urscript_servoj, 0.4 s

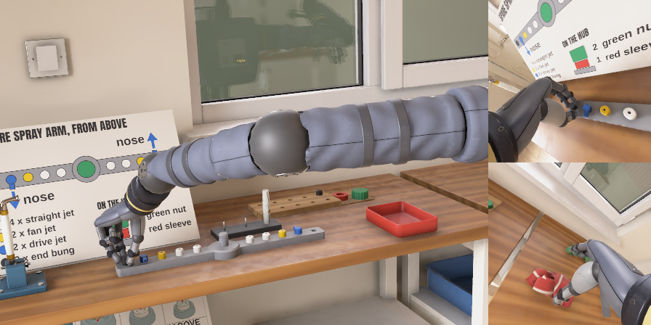R joints 87 40 -62 108 -118 98 -122, 559 -155 1052, 0 0 -100, 100 0 0, 96, tips 15 -12 123, 21 106 124, 4 106 125, -13 107 122, -28 104 102. L joints 76 88 -95 60 82 -33 26, 445 795 834, 7 7 -100, -72 -69 -10, 12, tips 13 -33 124, 24 -62 125, 5 -59 125, -10 -43 56, -22 -42 51. Torso joints 615. Base. Camera -806 761 1314, 96 -16 -24, -18 -98 -6
servoj([1.5241, 0.6963, -1.0865, 1.8810, -2.0624, 1.7169, -2.1231]) # right
rq_move(0) # right
set_thumb([0.015, -0.012, 0.123]) # right
set_index([0.021, 0.106, 0.124]) # right
set_middle([0.004, 0.106, 0.125]) # right
set_ring([-0.013, 0.107, 0.122]) # right
set_little([-0.028, 0.104, 0.102]) # right
servoj([1.3225, 1.5390, -1.6649, 1.0422, 1.4237, -0.5686, 0.4507]) # left
rq_move(223) # left
set_thumb([0.013, -0.033, 0.124]) # left
set_index([0.024, -0.062, 0.125]) # left
set_middle([0.005, -0.059, 0.125]) # left
set_ring([-0.010, -0.043, 0.056]) # left
set_little([-0.022, -0.042, 0.051]) # left
set_torso([0.615])
set_base([0.000, 0.000, 0.0000])

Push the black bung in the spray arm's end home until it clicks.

servoj([1.5232, 0.6969, -1.0867, 1.8816, -2.0628, 1.7164, -2.1228]) # right
servoj([1.3276, 1.5418, -1.6590, 1.0450, 1.4202, -0.5777, 0.4481]) # left
rq_move(200) # left
set_thumb([0.014, -0.028, 0.124]) # left
set_index([0.023, -0.065, 0.125]) # left
set_middle([0.006, -0.065, 0.125]) # left
set_ring([-0.010, -0.043, 0.060]) # left
set_little([-0.022, -0.040, 0.056]) # left
set_base([0.000, 0.000, 0.0004])
